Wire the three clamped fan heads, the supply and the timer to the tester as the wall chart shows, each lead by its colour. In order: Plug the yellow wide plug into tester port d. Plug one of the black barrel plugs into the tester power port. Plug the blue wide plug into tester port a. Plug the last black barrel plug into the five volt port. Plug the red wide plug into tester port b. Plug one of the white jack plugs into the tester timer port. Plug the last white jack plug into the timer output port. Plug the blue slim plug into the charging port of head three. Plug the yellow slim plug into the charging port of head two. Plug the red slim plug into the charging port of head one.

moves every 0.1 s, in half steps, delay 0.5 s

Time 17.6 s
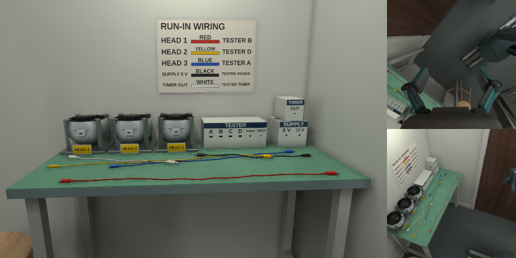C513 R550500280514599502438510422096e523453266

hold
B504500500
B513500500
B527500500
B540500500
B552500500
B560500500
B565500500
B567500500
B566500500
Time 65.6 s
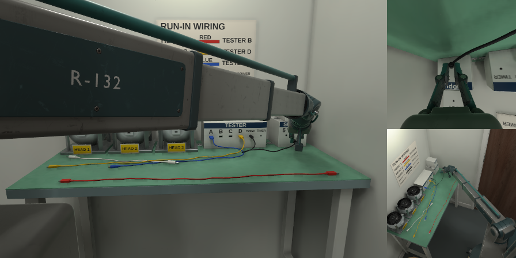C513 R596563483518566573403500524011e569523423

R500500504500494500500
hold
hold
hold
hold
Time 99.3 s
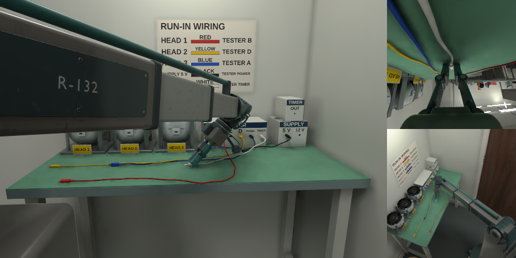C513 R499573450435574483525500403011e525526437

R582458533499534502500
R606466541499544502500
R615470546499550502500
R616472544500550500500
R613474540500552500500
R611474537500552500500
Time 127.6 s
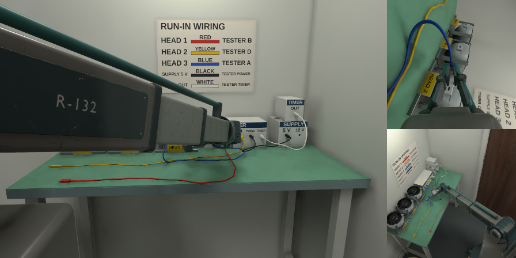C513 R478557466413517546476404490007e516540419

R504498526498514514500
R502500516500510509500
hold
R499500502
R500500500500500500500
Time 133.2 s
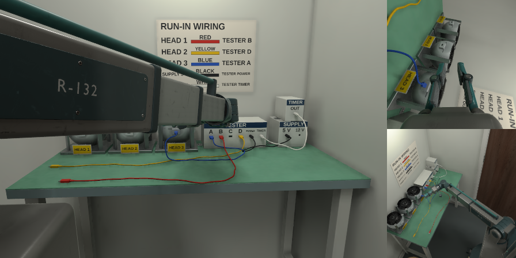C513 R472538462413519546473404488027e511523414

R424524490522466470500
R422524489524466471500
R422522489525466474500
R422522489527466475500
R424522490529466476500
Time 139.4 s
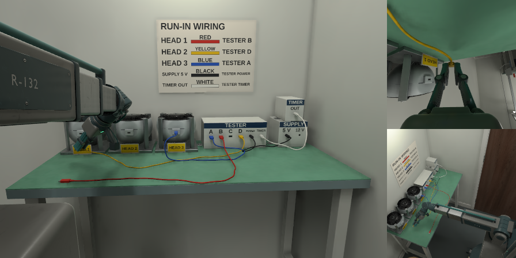C513 R403560456435569532456500410012e441518413

R560490518501548498500
R560490518500550500500
R560490518500550500500
R559490520500550500500
R556490523501548498500
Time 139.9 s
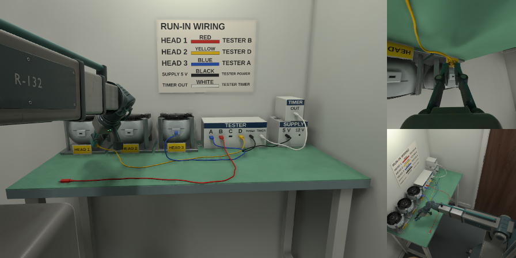C513 R416558460449569552428500431012e444516405

R552490526501546498500
R543492531500542500500
R533494535500538500500
R519496535502530501500
R508498532501520498500
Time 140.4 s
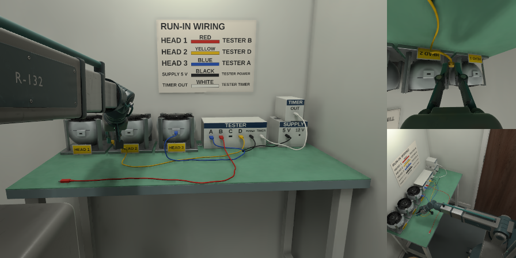C513 R428556464470569566409500460012e444514401

R502500521500512500500
hold
R501500503500502500500
R500500500
hold
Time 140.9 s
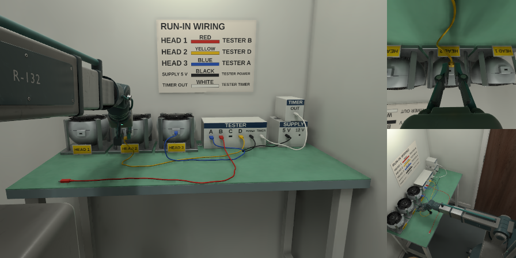C513 R437555470491569572401500488012e442513404

hold
hold
R501496503
R500492504
R501488507
R500490511
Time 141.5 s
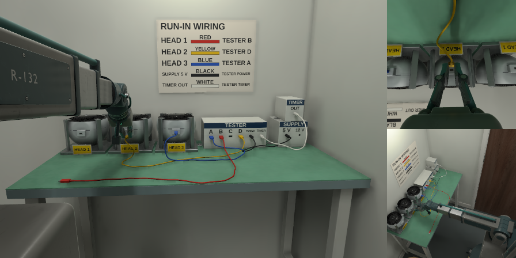C513 R437555473495569573400500493012e440513406

R501494513
R499498517
R499498517
R498498519
R499500517
R500500520503500499500
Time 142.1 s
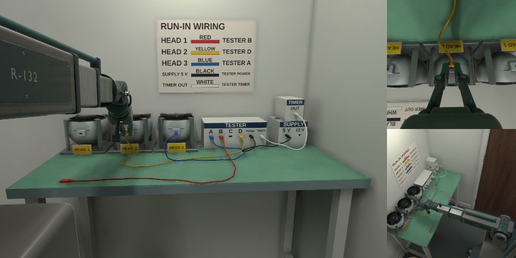C513 R437553474495569573400500493012e440511407

R498500523
R499500526
R497500525
hold
hold
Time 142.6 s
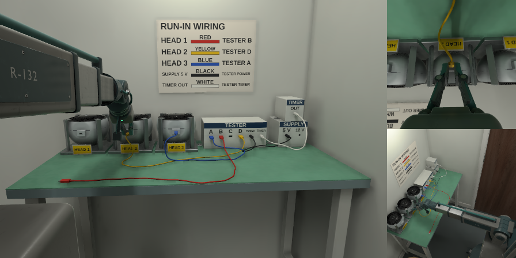C513 R437553476495569572400500493012e440511411

hold
R500502511
R499502506
R500502500
R500500496
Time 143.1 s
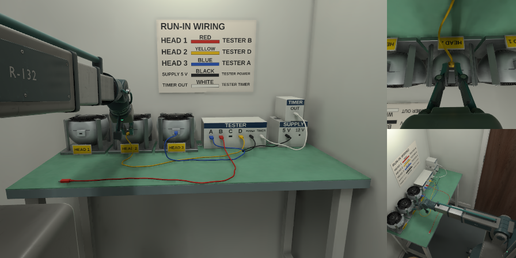C513 R437553478495569572400501493012e440511412

R501500494
hold
hold
R500500500
hold
hold
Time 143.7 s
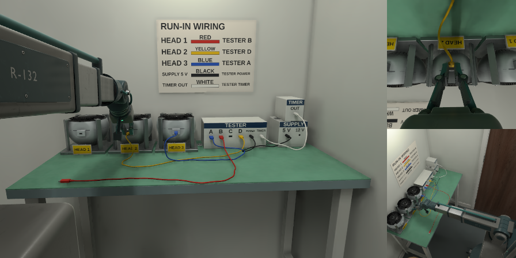C513 R437553478495568573400501493012e440511411

hold
R501500498500500500515
hold
hold
hold
hold
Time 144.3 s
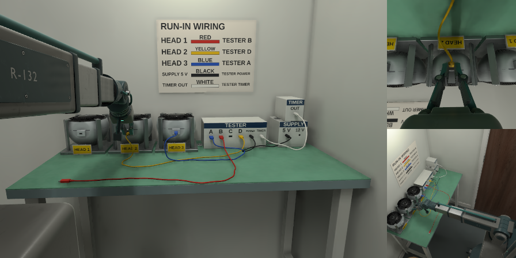C513 R437553478495568573400501493012e440511411

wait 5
R499500502
hold
hold
R499500502
hold
hold
R501484478
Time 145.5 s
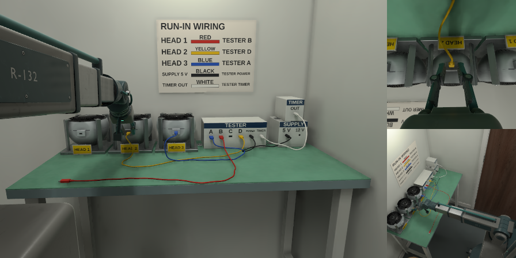C513 R437553478495568573400501493027e440511411

R502468457500496500500
R498460437500482500500
R490462430498468499500
R483474431497458501500
R478480433497454501500
R476488437499452502500
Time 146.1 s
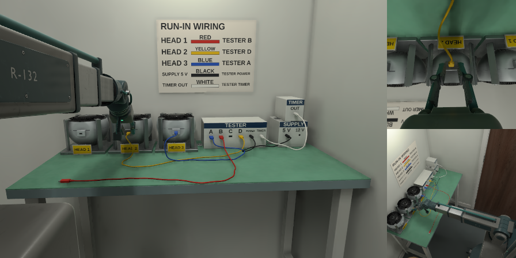C513 R437552477495568573400501493027e440511411

R477494439500450500500
R474504442500450500500
R472510446500450500500
R470514449498450499500
R470516449498450499500
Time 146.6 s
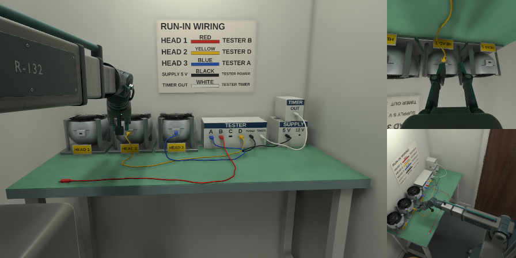C513 R434545463478569569405501470027e445505399

R470518449498450499500
R470518449500450500500
R470518449500450500500
R468518448497450501500
R471520447498450499500
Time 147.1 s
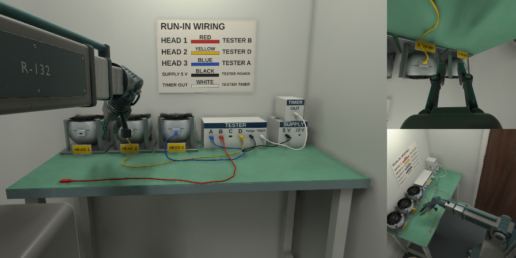C513 R429547451456569557421501438027e451505394

R471520447498450499500
R471518447498450499500
R471518447498450499500
R470520445498450499500
R471522443500452500500
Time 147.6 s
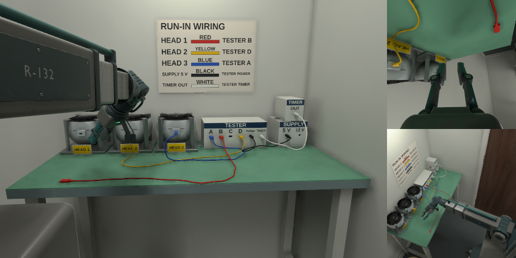C513 R422550440439570538448501415027e454508394

R473522444500456500500
R476522447500462500500
R481518454498470499500
R485514465498478499500
R492508479
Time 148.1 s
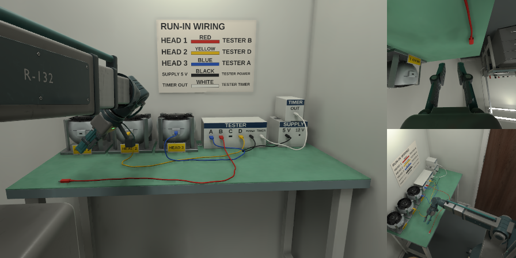C513 R416554429430570514481500402027e454511396

R496504489
hold
hold
hold
hold
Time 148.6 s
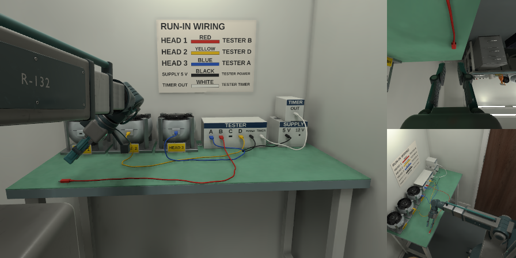C513 R412558420429570497504500400027e450514397

hold
R490520498
R482542496
R477562496
R481566498500502500500
R488558497
R495546498
R498528499
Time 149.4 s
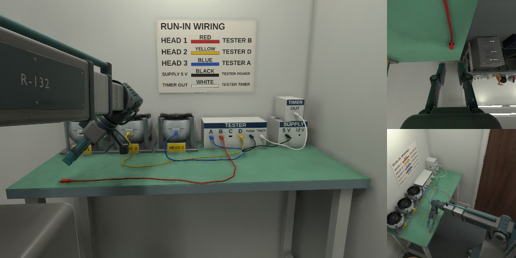C513 R411559419429571496505500400027e450515396

hold
hold
hold
R500500500500500500473
hold
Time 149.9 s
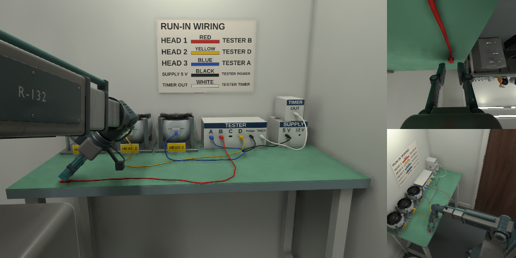C513 R408571418429570497504500400027e447525396

hold
hold
hold
hold
hold
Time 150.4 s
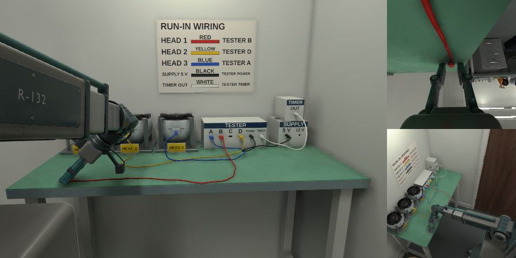C513 R408573418429570497504500400024e447527396

hold
R499478502500502500500
R498458510500506500500
R491448525500520500500
R486456542500532500500
R480468555500542500500
R479474561502546501500
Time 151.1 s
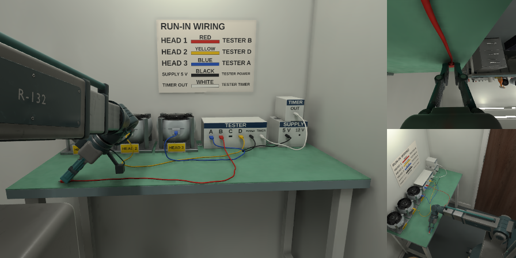C513 R408573418429570497504500400012e447527396

R479478561502550501500
R482480560502550501500
R481482557500550500500
R482484555500550500500
R481488553502550501500
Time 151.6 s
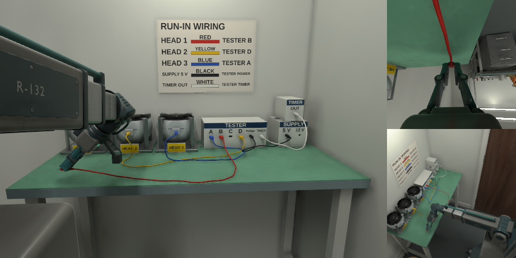C513 R406565424430571507490500401012e445520395

R481488551502550501500
R481490551502548501500
R482490549502548501500
R482490549502548501500
R482490549502550501500
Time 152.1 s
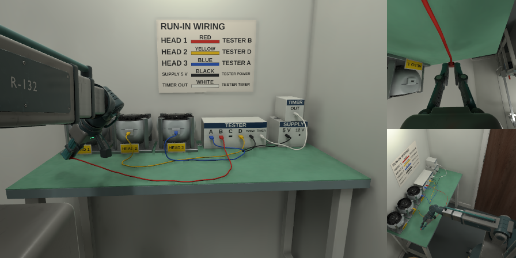C513 R402561436436571531456500410012e438516394

R483490552502550501500
R481490551500550500500
R483488552500550500500
R482488549500548500500
R483490552502548501500
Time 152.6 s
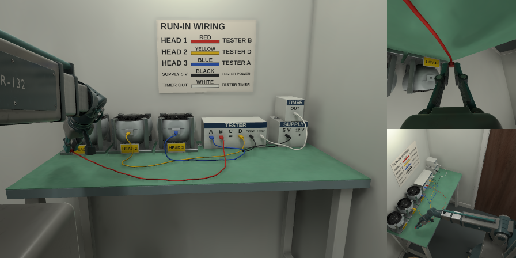C513 R398559447450570551428500430012e429515393

R485492553502548501500
R487492553502544501500
R492494551502538501500
R495496544500530500500
R498498534500522500500
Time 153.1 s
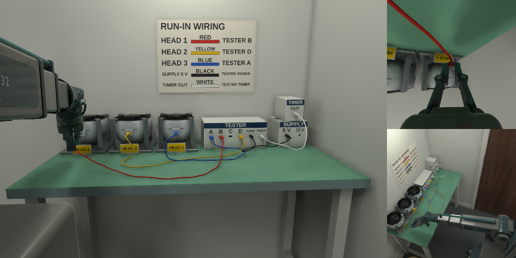C513 R395556457471570565409500460012e416513396

R497500521
hold
R501500503
hold
hold
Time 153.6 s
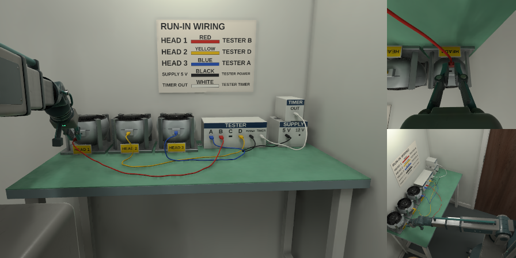C513 R392555468491569571401500488012e404512403

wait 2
R501496503
R500490504
R500488509
R500488511
R501492513
R500496515
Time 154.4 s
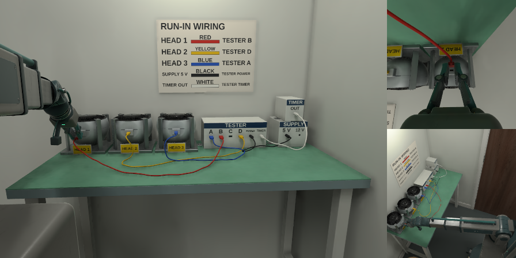C513 R392555470495569572400500493012e402512405

R501498518
R500500520
R500500520
R497500521
R497500525
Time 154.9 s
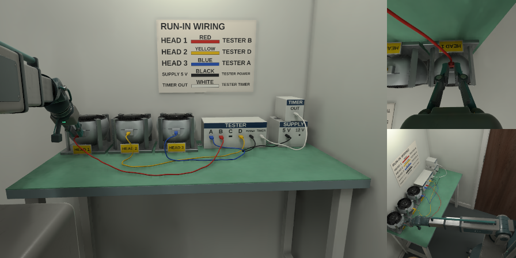C513 R392553472495569572400500493012e402511407

R498500528
R497502525
hold
hold
R499502513
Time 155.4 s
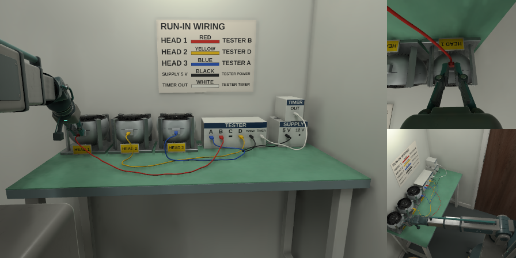C513 R392553474495570571400500493012e402510410

R499502506
R500502500
R500502496
R501502494
hold
hold
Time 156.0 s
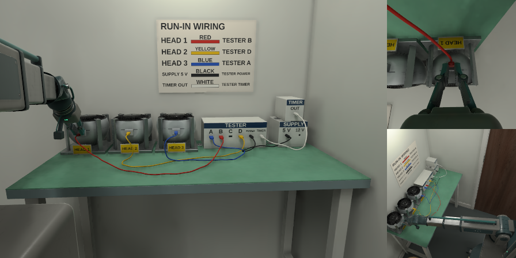C513 R392553476495571571400500493012e401510412

R500500500500500500500
hold
hold
hold
R500500500500500500515
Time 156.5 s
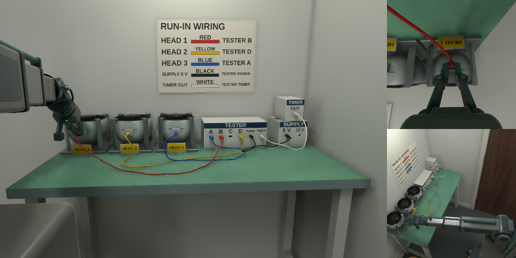C513 R392553475495569572400500493012e401511410

hold
hold
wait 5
R501494494498500499500
R502482477
R502464457
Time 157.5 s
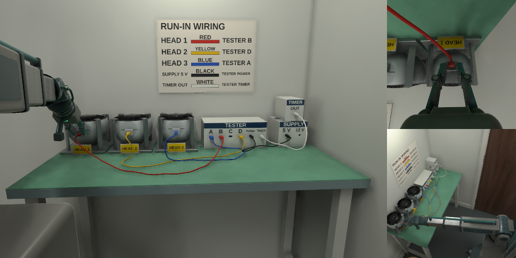C513 R392553475495569572400500493027e401511410

R503446435
R505434421500500500540
R507430407500500500540
R508428400500500500540
R505430397500500500540
R505434401500500500540
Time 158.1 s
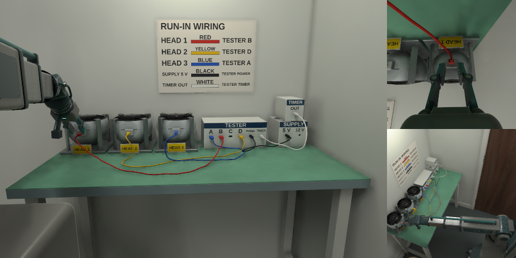C513 R392549471495569572400500493027e402509408

R504442409500500500540
R504452423500500500532
R503462440
R501472459
R501484478
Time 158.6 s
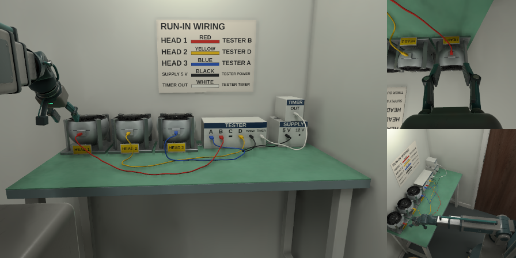C513 R393535452495569572400500493057e403496389

R500494491
hold
hold
hold
hold
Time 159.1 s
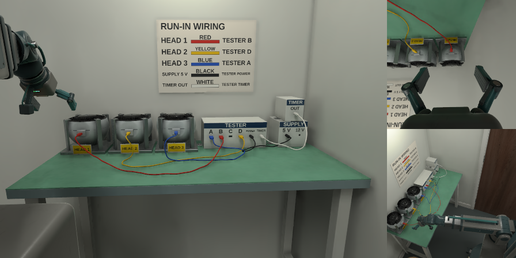C513 R394526438495569572400500493096e405488374

hold
hold
hold
hold
hold
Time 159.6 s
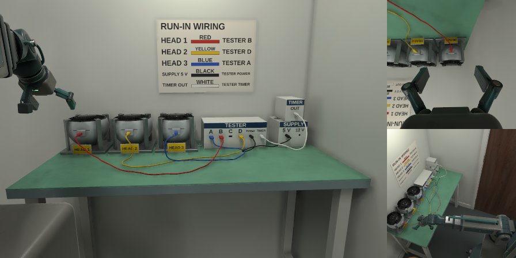C513 R394525437495569572400500493096e405488373

hold
hold
hold
hold
hold
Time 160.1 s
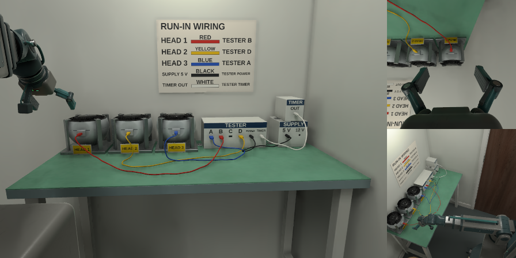C513 R394525437495569572400500493096e405488373

done
